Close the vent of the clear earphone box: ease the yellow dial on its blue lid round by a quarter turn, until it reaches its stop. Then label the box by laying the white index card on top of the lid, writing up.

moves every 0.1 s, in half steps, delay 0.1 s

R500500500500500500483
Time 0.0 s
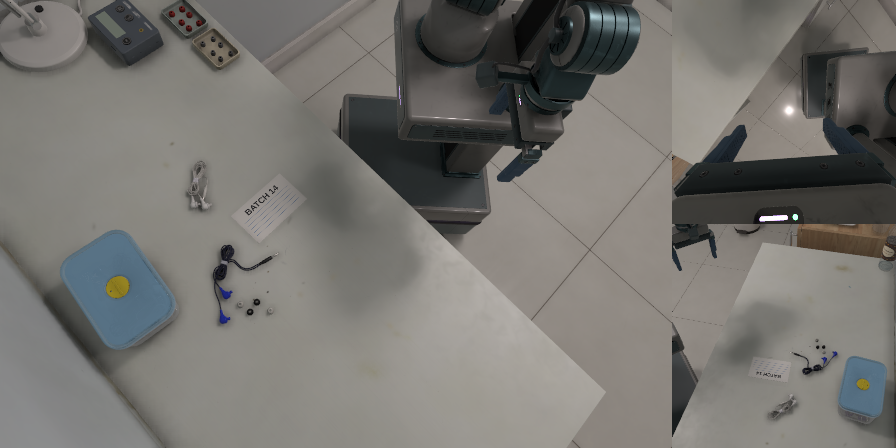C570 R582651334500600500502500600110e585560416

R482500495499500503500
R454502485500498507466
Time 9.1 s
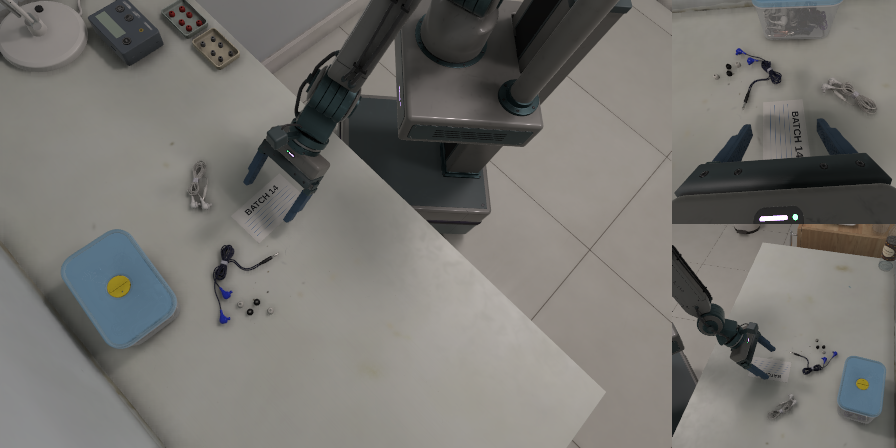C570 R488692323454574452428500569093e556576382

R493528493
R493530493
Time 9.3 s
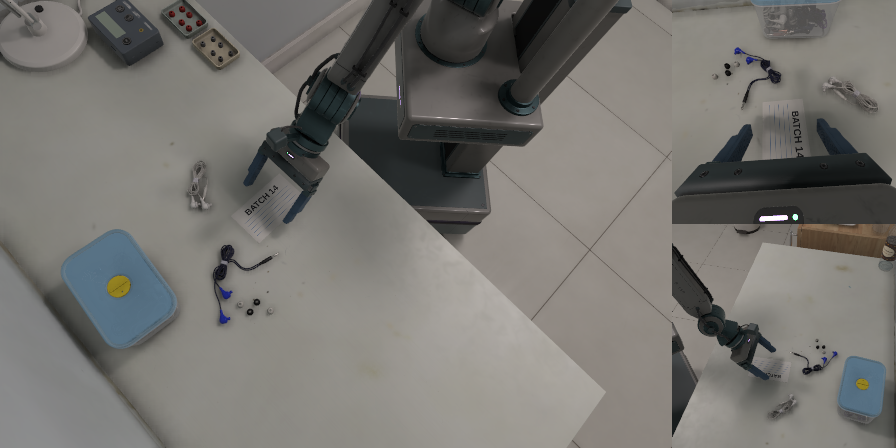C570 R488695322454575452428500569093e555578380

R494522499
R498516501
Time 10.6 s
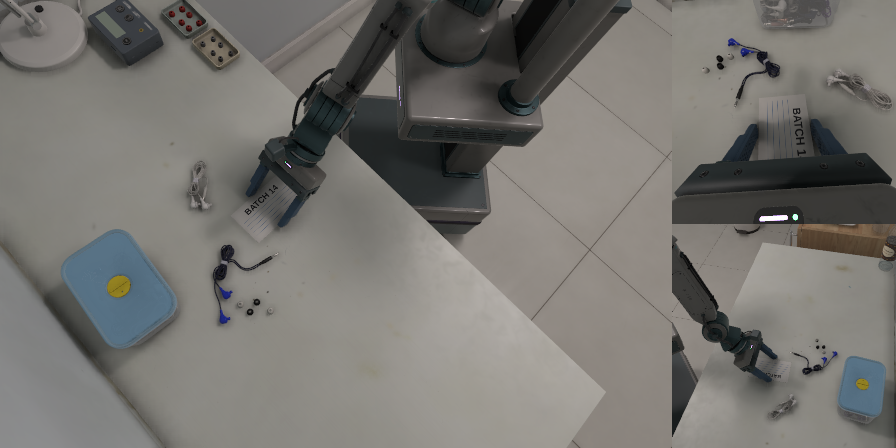C570 R487698322454574452428500570076e553580377

R500456500
R498446501
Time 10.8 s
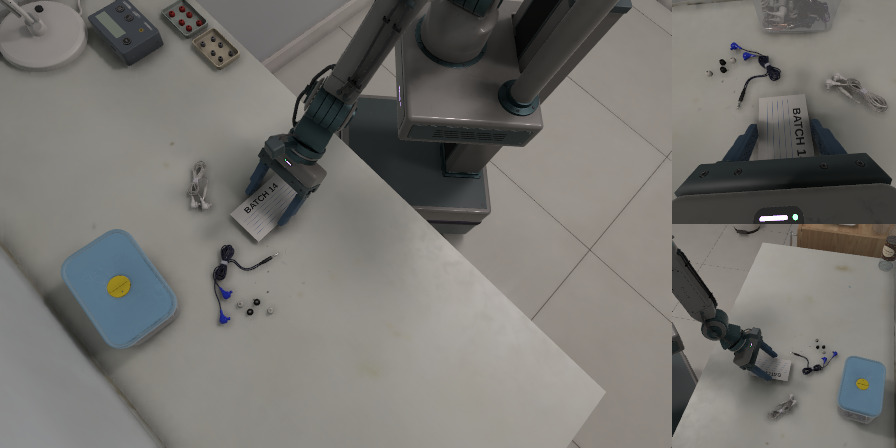C570 R487694322454574452428500570076e554578380

R500464500
R500488500
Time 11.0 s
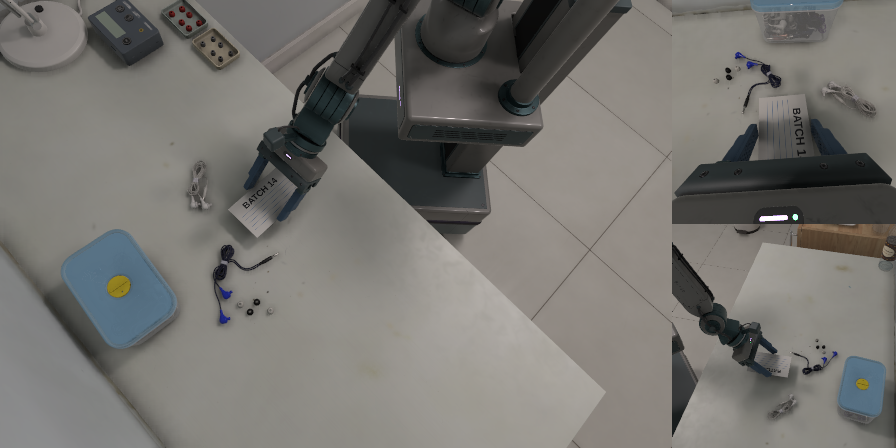C570 R487689322454574452428500570076e556576383

hold
hold
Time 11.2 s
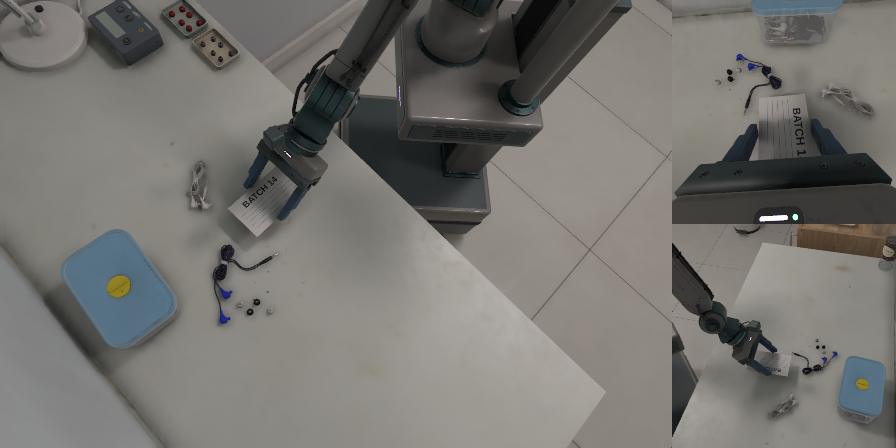C570 R487689322454574452428500570076e556575383

R482476488500502500500
R462454472
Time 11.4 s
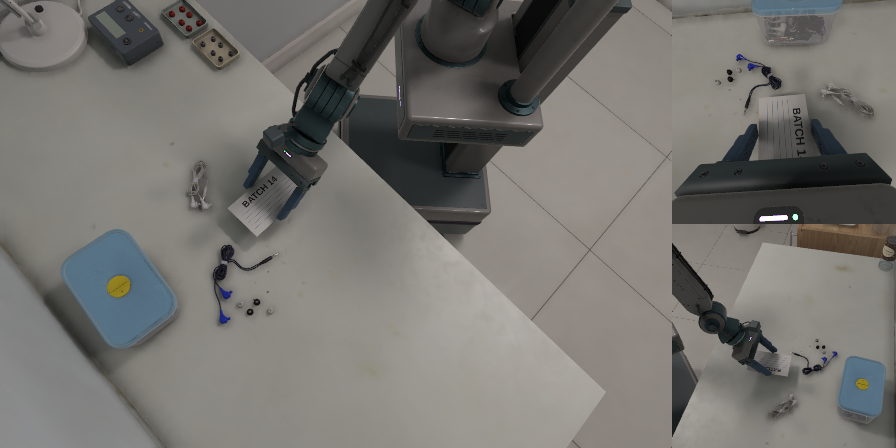C570 R485688321453574452428500570076e555575384

R445446460500504500500
R432452452500504500500
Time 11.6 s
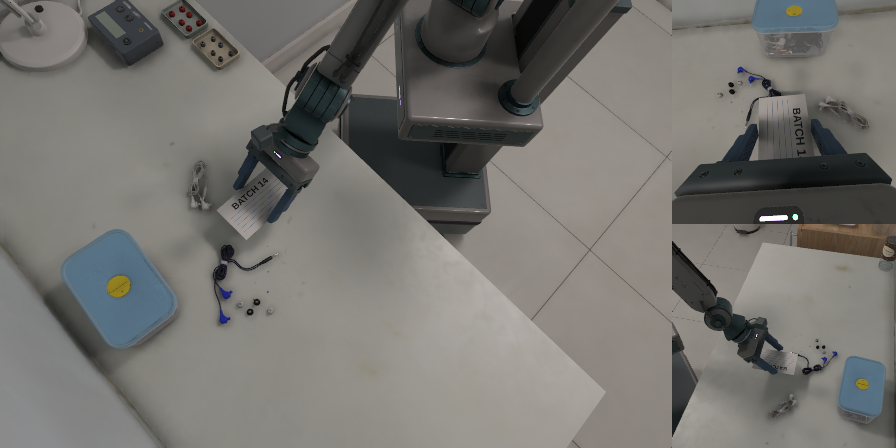C570 R480682317453574453429500571076e552575386

R425460444500504500500
R419466443500504500500
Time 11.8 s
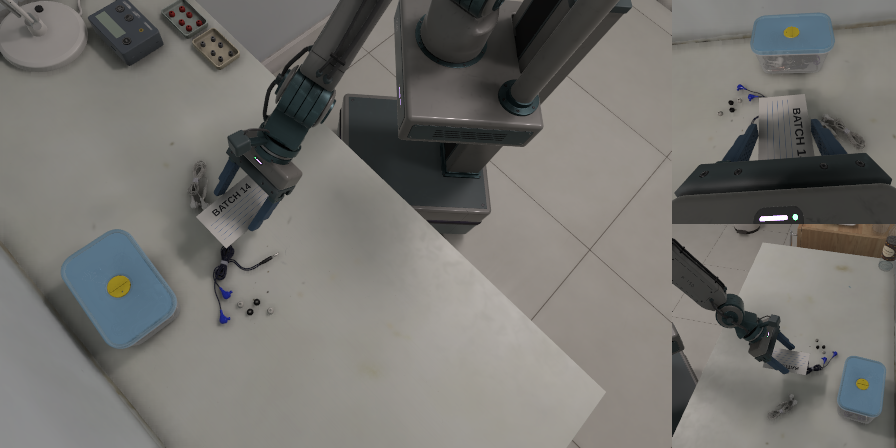C570 R471677311452575454431500572076e547577387

R420474440498504501500
R417482440498504501500
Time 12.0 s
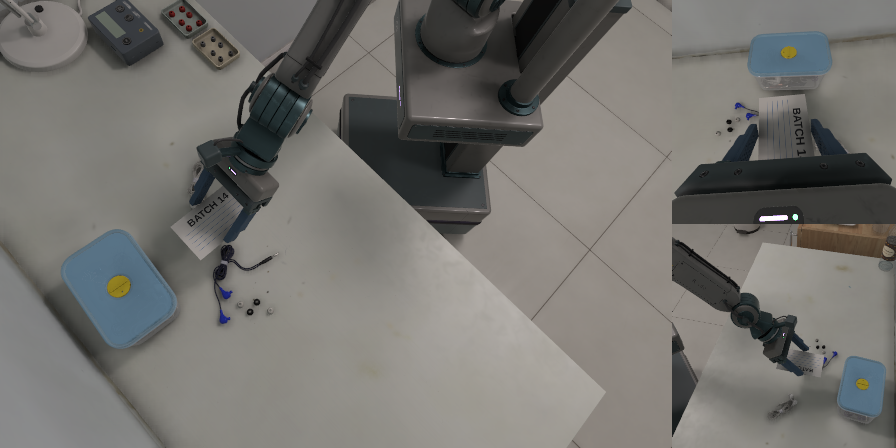C570 R463674304451575454432500573076e541582385

R417488440500506500500
R417492440
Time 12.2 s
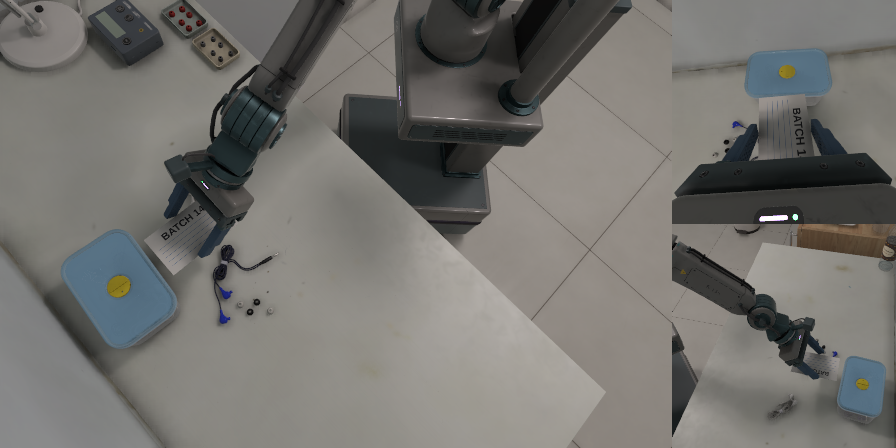C570 R453673298451575456433500575076e534588382

R421500439498504501500
R423506445499504503500
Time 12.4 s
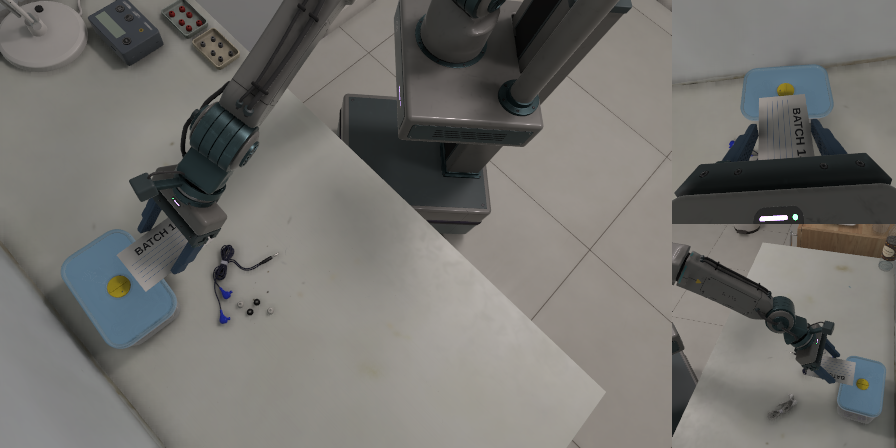C570 R445673291450575456434500576076e528596378

R435512449499504503500
R445514457
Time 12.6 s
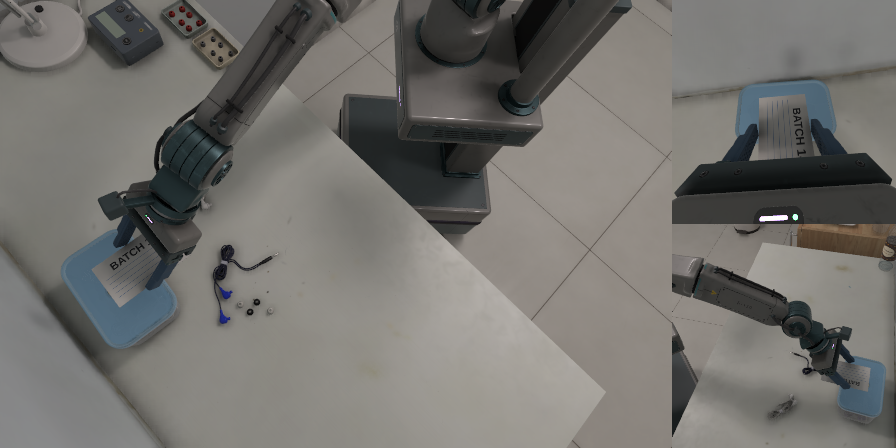C570 R437674285449575457436500577076e524606374

R457516468498502501500
R471518478
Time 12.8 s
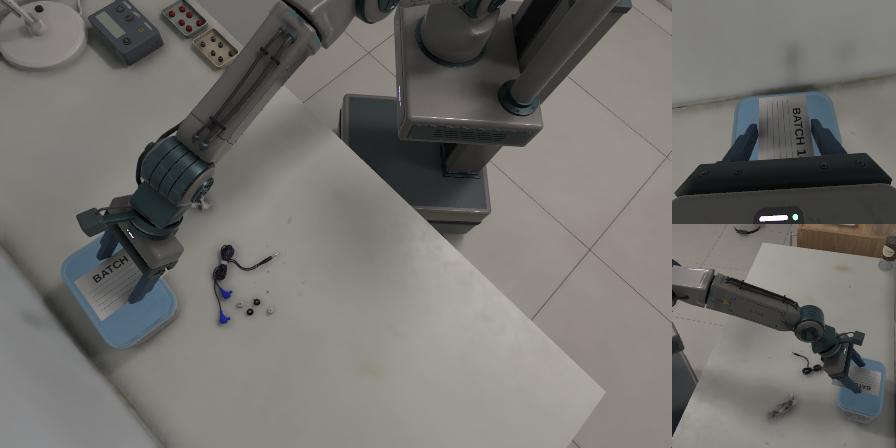C570 R432676282449575457436500577076e521614371

R487516487
R497514495
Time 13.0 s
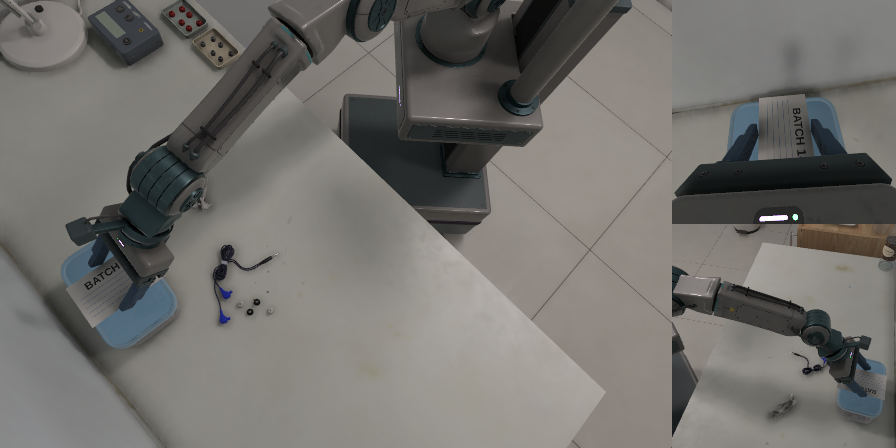C570 R431678280449574457436500577076e519618369

R500508500
hold
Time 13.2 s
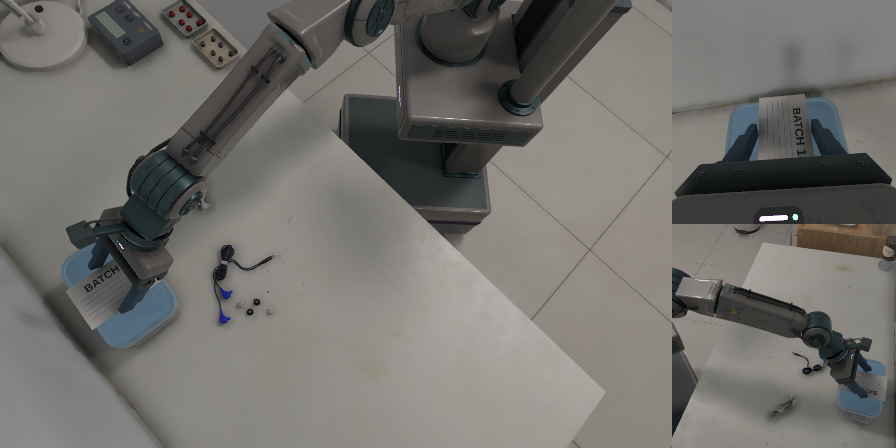C570 R431679280448574457436500577076e519618369

R500500500
hold
R500500500500500500515
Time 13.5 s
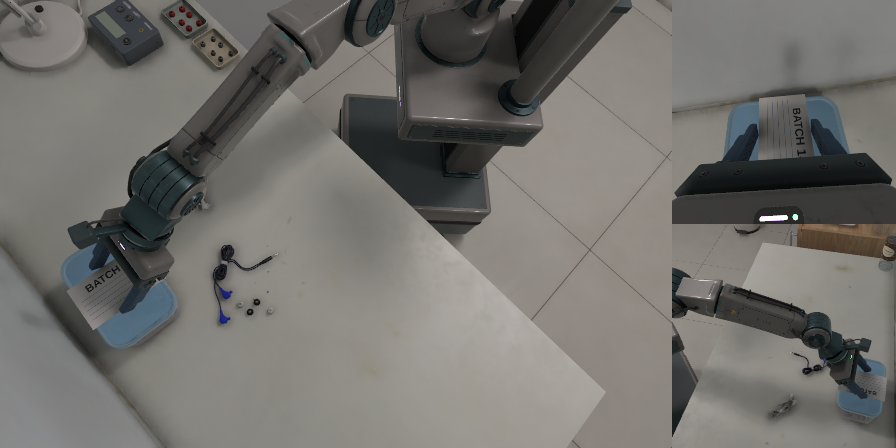C570 R430679280448574457436500577076e519618369

hold
hold
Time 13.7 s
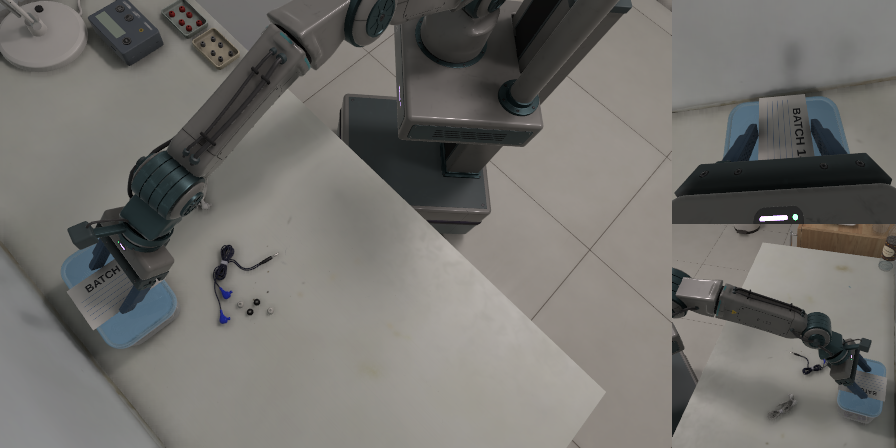C570 R430679280448574457436500577091e519618369

hold
R500496500
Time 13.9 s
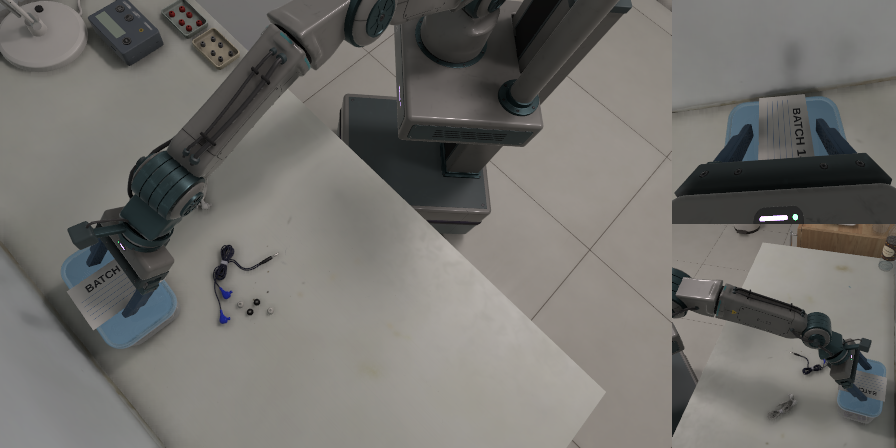C570 R430679280448574457436500577091e519618369

R500486500
R504470502500500500520
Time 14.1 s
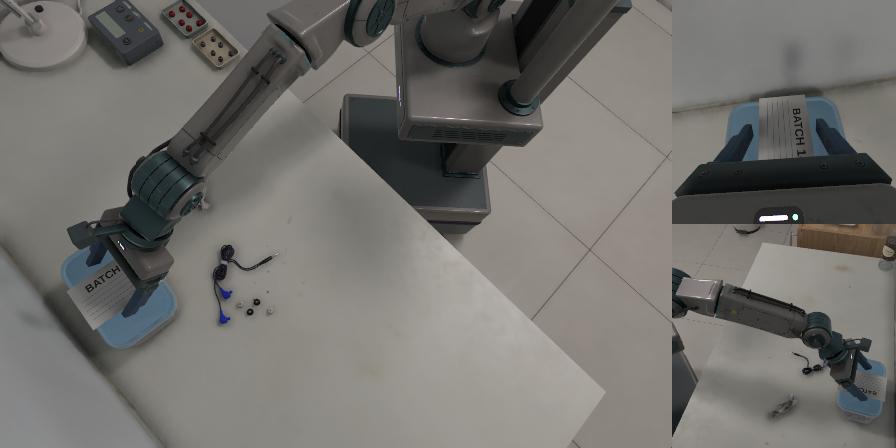C570 R430678280448574457436500577091e519618369

R513450513
R527432526
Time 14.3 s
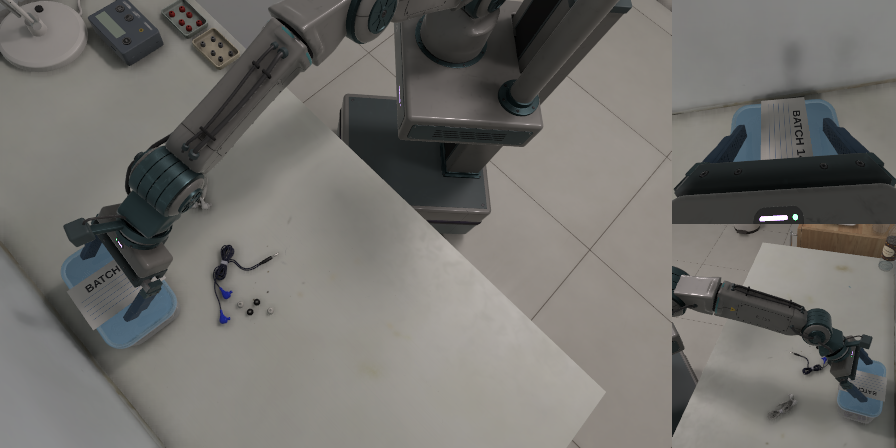C570 R432673281448574457436500577110e521614371

R541426540
R551432548
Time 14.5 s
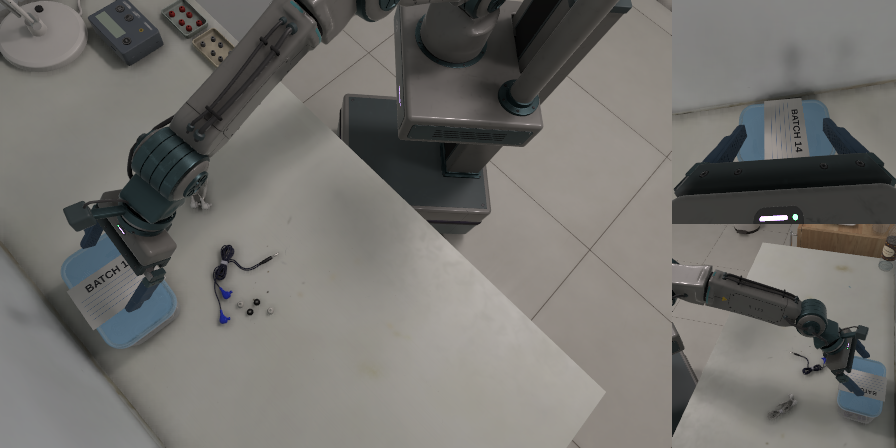C570 R436665285448574457436500577110e524604375

R551446548
R542464542
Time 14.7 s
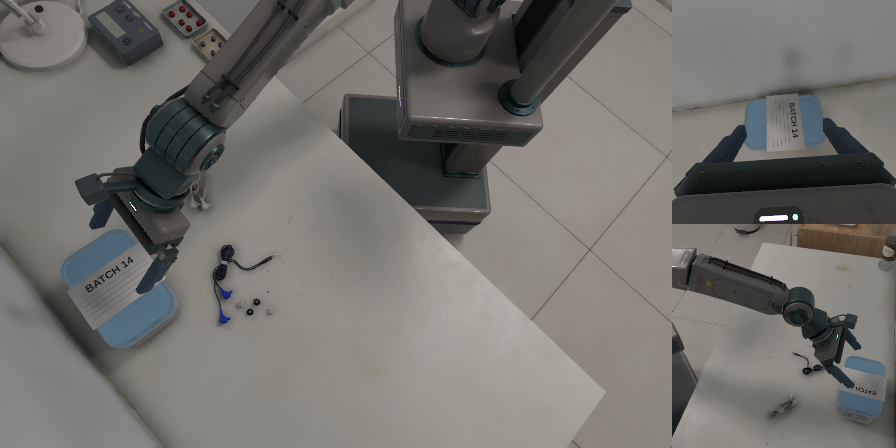C570 R442658291448574457436500577110e529594380

R525482524
hold
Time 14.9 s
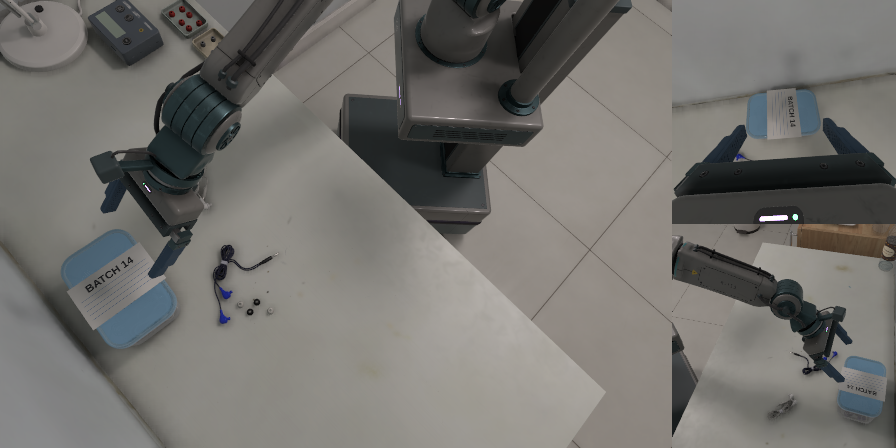C570 R445656294448574457436500577110e532590382

hold
hold
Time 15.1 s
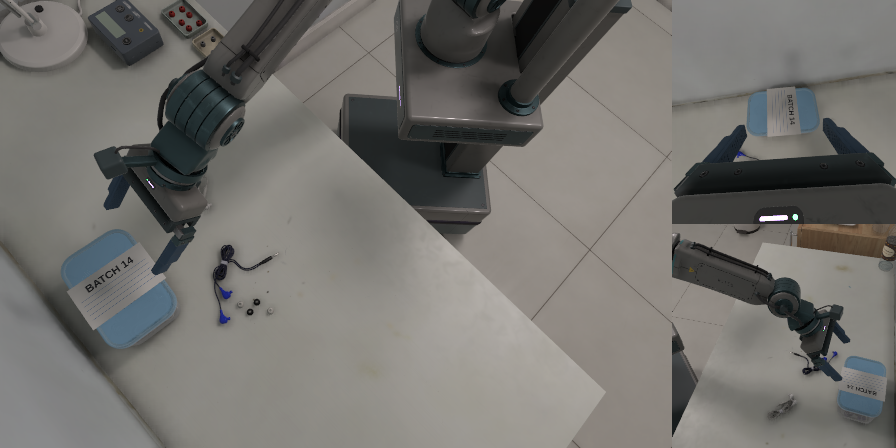C570 R445656294448574457436500577110e532590382

hold
hold
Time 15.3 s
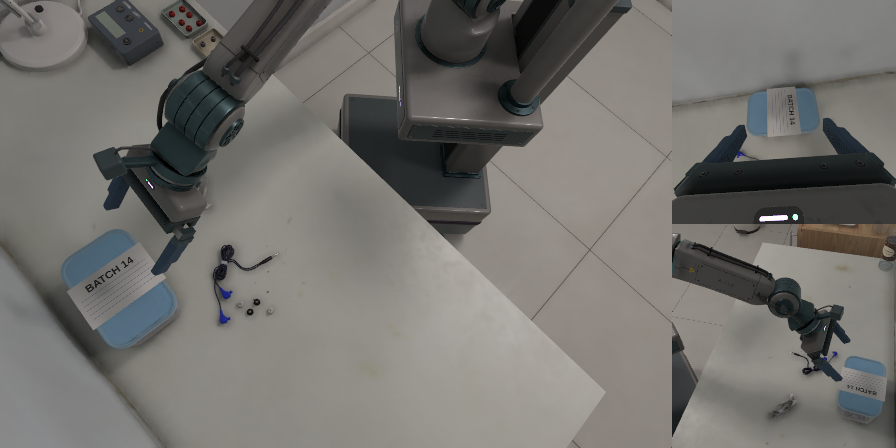C570 R445656294448574457436500577110e532590382

hold
hold
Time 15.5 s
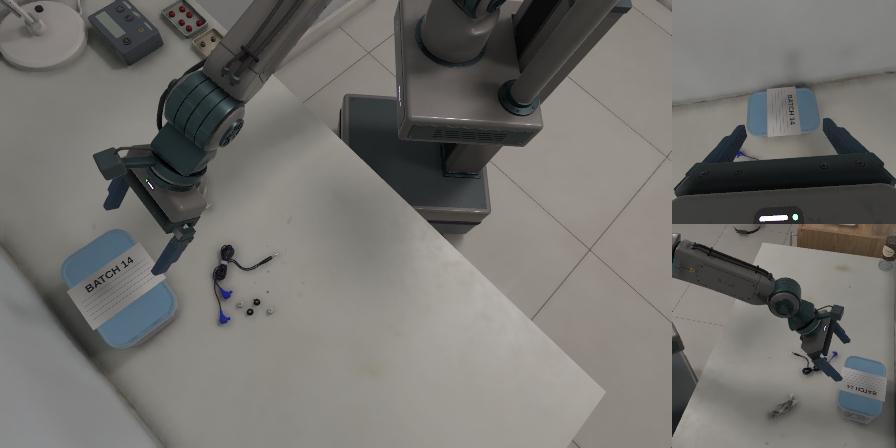C570 R445656294448574457436500577110e532590382

hold
hold
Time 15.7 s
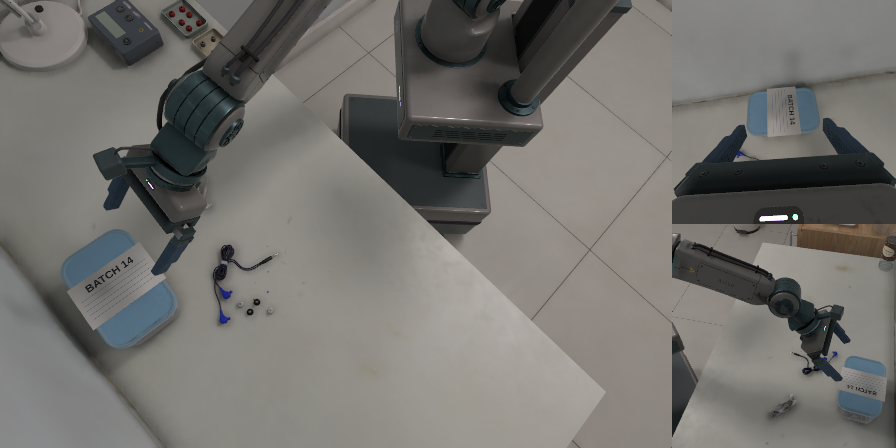C570 R445656294448574457436500577110e532590382

hold
hold
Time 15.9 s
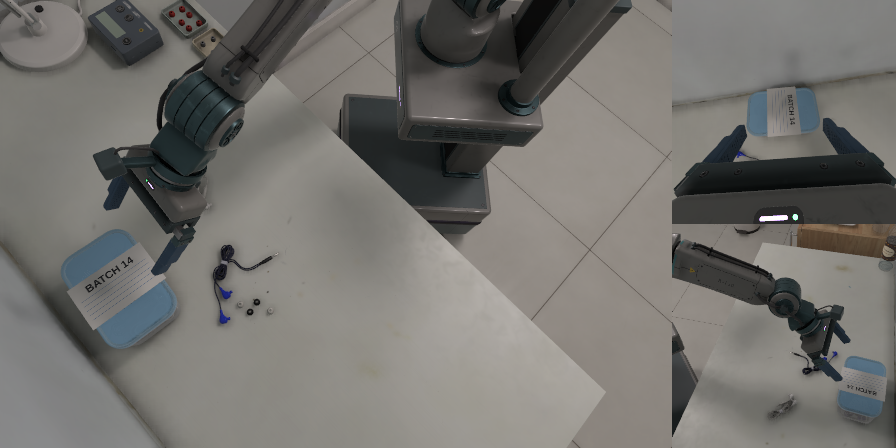C570 R445656294448574457436500577110e532590382

done
